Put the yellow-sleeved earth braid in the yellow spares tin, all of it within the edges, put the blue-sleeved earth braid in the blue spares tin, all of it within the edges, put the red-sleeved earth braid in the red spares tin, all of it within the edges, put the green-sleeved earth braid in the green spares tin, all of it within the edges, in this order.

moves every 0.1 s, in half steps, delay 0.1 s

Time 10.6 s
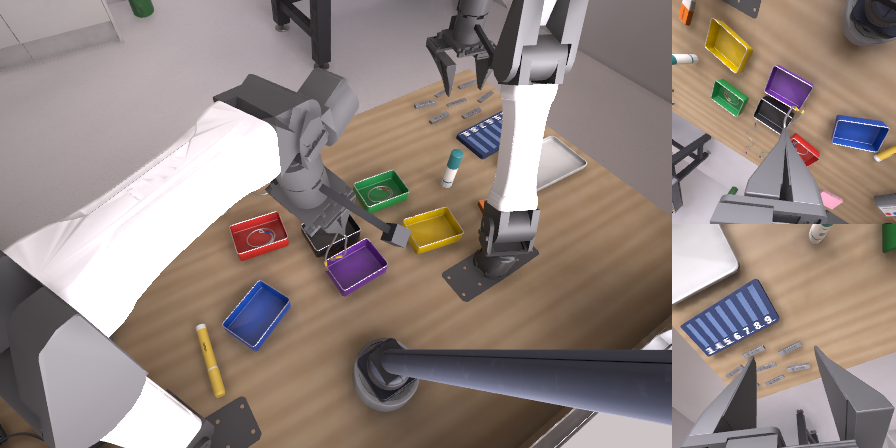C556 R572633430500600502403501476075 L509619330519593531434536434000

L611502561514512488500
L611502561514512488500
L614502562511512488500
L613502560511512488500
L608502556512512489500
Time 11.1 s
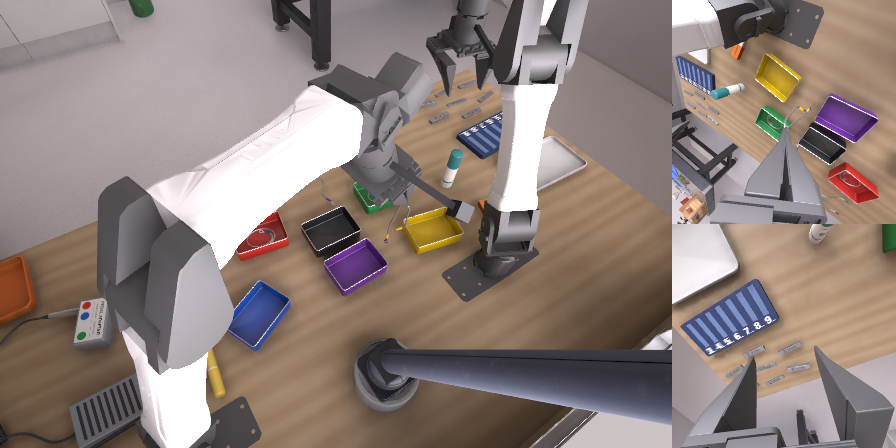C556 R572633430500600502403501476075 L535619345532587538432549446000

L599504550510512490500
L583506542509510491500
L566508532507508493500
L548508520505508497500
L534508513
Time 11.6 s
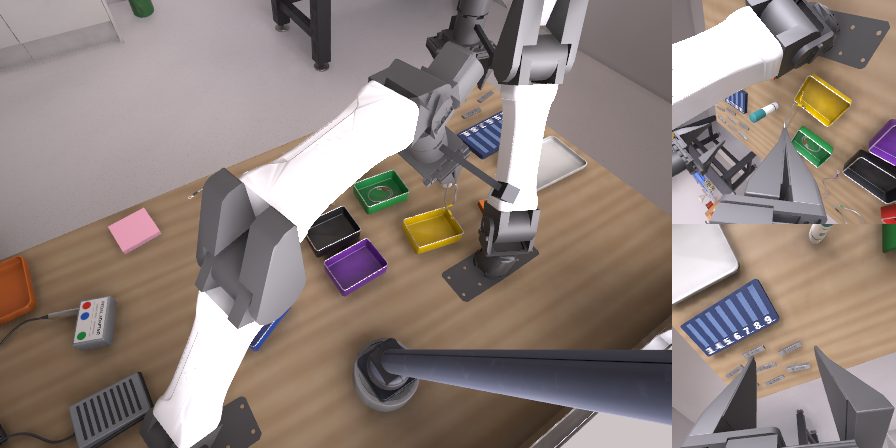C556 R572633430500600502403501476075 L555619356542580543432559456000

L518508505500504500500
L509510499
hold
hold
hold
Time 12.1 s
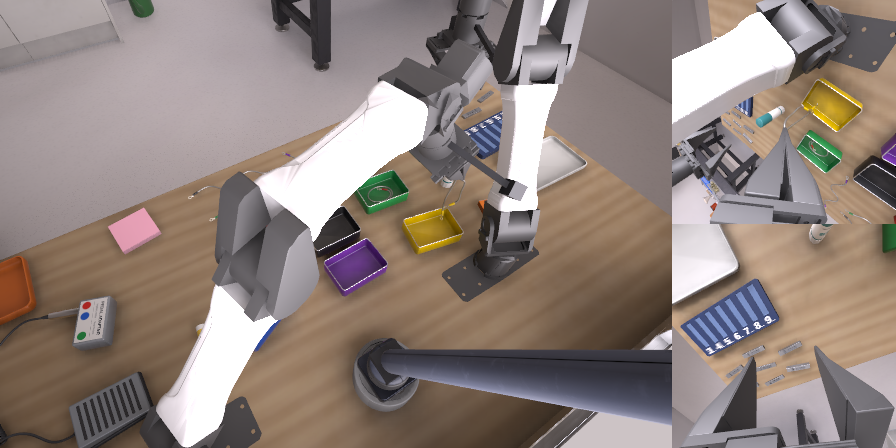C556 R572633430500600502403501476075 L557619357542579544432560457000

hold
hold
hold
hold
hold
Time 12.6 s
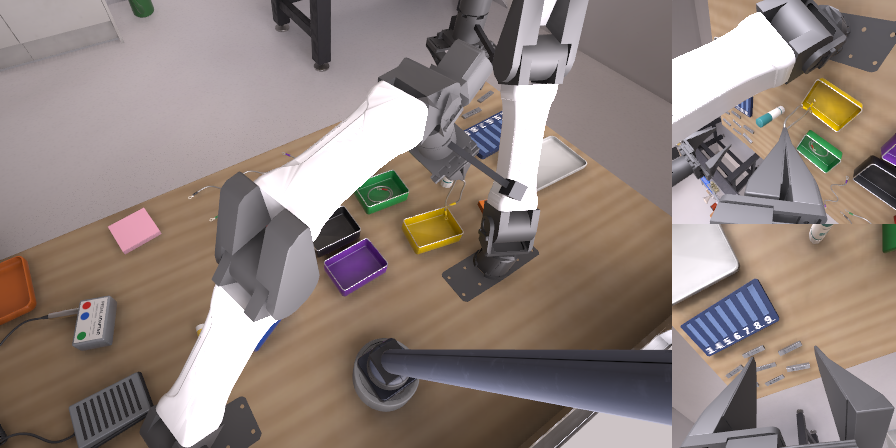C556 R572633430500600502403501476075 L557619357542579544432560457000

hold
hold
hold
hold
hold
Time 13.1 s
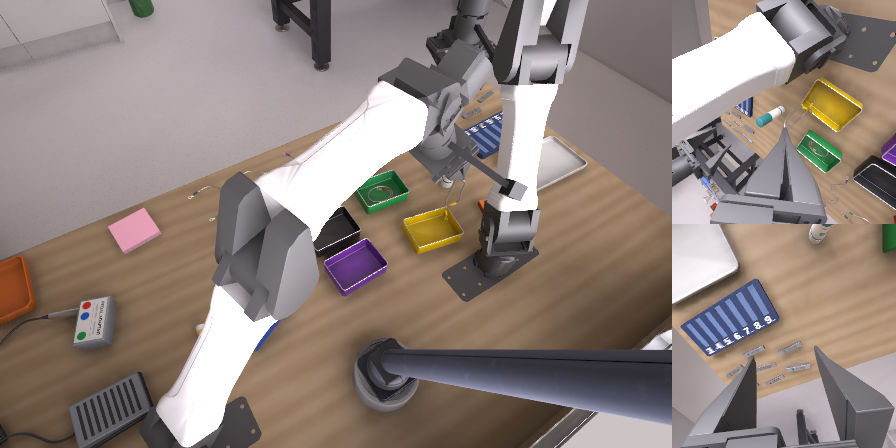C556 R572633430500600502403501476075 L557619357542579544432560457000

hold
hold
hold
hold
L508524497497502502500
